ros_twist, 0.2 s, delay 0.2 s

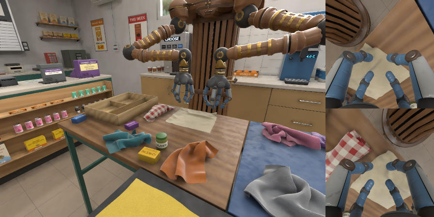R 384 -33 90, 5 0 -100, 0 100 0, 55, tips 0 -37 179, 37 0 179, 0 37 179, -37 0 179. L 383 189 90, 5 0 -100, 0 100 0, 56, tips 0 38 178, 38 0 179, 0 -38 178, -38 0 178. Base. Camera 1256 401 391, -77 -53 -36, -56 83 -2

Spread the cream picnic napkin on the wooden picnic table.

right_twist: {linear: {x: 0.040, y: 0.007, z: 0.027}, angular: {x: 0.01, y: 0.06, z: 0.00}}
right_gripper: {position: 0.065}
right_thumb: {thumb_x: 0.000, thumb_y: -0.010, thumb_z: 0.000}
right_index: {index_x: 0.005, index_y: 0.000, index_z: 0.000}
right_middle: {middle_x: 0.000, middle_y: 0.005, middle_z: 0.000}
right_ring: {ring_x: -0.009, ring_y: 0.000, ring_z: 0.000}
left_twist: {linear: {x: 0.041, y: 0.011, z: 0.027}, angular: {x: 0.02, y: 0.05, z: 0.00}}
left_gripper: {position: 0.064}
left_thumb: {thumb_x: 0.000, thumb_y: 0.005, thumb_z: 0.000}
left_index: {index_x: 0.000, index_y: 0.000, index_z: 0.000}
left_middle: {middle_x: 0.000, middle_y: 0.000, middle_z: 0.000}
left_ring: {ring_x: 0.000, ring_y: 0.000, ring_z: 0.000}
cmd_vel: {linear: {x: 0.000, y: 0.000}, angular: {z: 0.00}}
